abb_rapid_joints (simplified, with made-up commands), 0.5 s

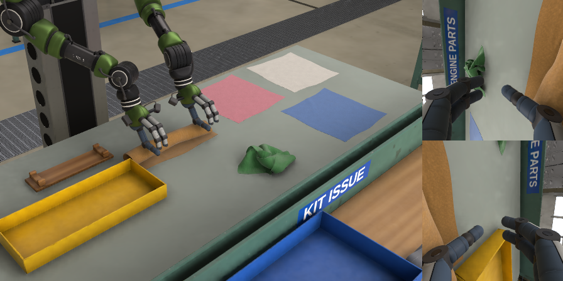R joints -30 -8 79 -11 -56 37, 491 -78 868, 85 -3 -53, 53 -2 85, 27, tips 0 -22 146, 12 21 146, -12 21 147. L joints -18 -11 81 -6 -53 19, 498 129 869, 85 -3 -53, -53 2 -85, 26, tips 0 22 145, 12 -21 147, -12 -22 147. Torso joints 830. Base. Camera 1490 -889 1724, -58 60 -54, 71 70 2
T_ROB_R: MoveAbsJ [-29.7,-7.8,78.6,-11.3,-55.7,36.6], v10, fine, tool0;
T_ROB_R: g_MoveTo 26.6;
T_ROB_R: Set_thumb [0.0,-22.2,145.5];
T_ROB_R: Set_index [11.5,21.5,146.4];
T_ROB_R: Set_middle [-11.5,21.4,146.5];
T_ROB_L: MoveAbsJ [-18.1,-10.6,81.2,-6.0,-53.3,19.0], v10, fine, tool0;
T_ROB_L: g_MoveTo 26.1;
T_ROB_L: Set_thumb [0.0,21.9,145.4];
T_ROB_L: Set_index [11.5,-21.1,146.6];
T_ROB_L: Set_middle [-11.5,-21.6,146.6];
Set_torso [829.8];
Set_base [0.0,0.0,0.0];

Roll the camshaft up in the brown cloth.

T_ROB_R: MoveAbsJ [-32.2,-10.9,83.0,-11.9,-57.7,39.5], v40, fine, tool0;
T_ROB_R: g_MoveTo 27.1;
T_ROB_R: Set_thumb [0.0,-22.7,145.6];
T_ROB_R: Set_index [11.5,21.4,146.5];
T_ROB_R: Set_middle [-11.5,21.5,146.4];
T_ROB_L: MoveAbsJ [-19.6,-14.1,86.0,-6.9,-55.1,20.7], v40, fine, tool0;
T_ROB_L: g_MoveTo 26.7;
T_ROB_L: Set_thumb [0.0,23.1,145.3];
T_ROB_L: Set_index [11.5,-21.3,146.8];
T_ROB_L: Set_middle [-11.5,-21.4,146.7];
Set_base [0.1,-0.1,0.0];
